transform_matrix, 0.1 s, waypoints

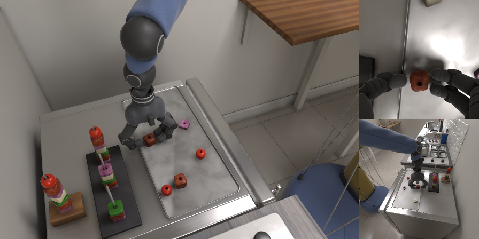R 899 -175 863, 0 0 -100, -99 -15 0, 40, tips 0 -32 158, 15 30 160, -15 30 160. Camera 971 361 1548, -20 -64 -74, -95 31 -1
matrix: 0.154 -0.988 0.002 0.899 -0.988 -0.154 0.003 -0.175 -0.002 -0.003 -1.000 0.863; gripper: 0.040; thumb: 0.000 -0.032 0.158; index: 0.015 0.030 0.160; middle: -0.015 0.030 0.160

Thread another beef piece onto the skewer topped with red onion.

matrix: 0.151 -0.989 -0.002 0.900 -0.989 -0.151 0.004 -0.175 -0.005 0.001 -1.000 0.864; gripper: 0.039; thumb: 0.000 -0.029 0.158; index: 0.015 0.028 0.160; middle: -0.015 0.029 0.160
